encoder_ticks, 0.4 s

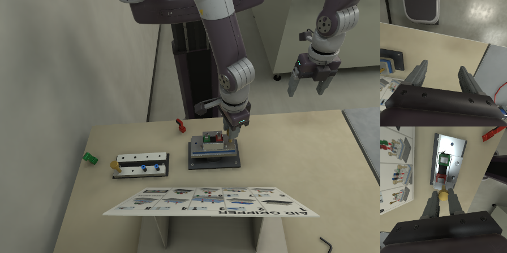R joints -29 58 22 71 0 29 -75, 464 34 149, 0 -1 -100, -97 -25 0, 25. L joints 16 43 17 112 1 7 -24, 386 279 192, 1 0 -100, 12 99 0, 76. Torso joints 943. Base. Camera 837 -75 719, -59 -2 -81, 11 99 -10
1718,2710,2296,2854,2043,2382,1191,25,2226,2540,2244,3321,2063,2131,1779,76,943,0,0,2048

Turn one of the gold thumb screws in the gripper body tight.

1719,2721,2279,2859,2050,2386,1771,0,2226,2536,2251,3315,2061,2133,1782,76,943,0,0,2048
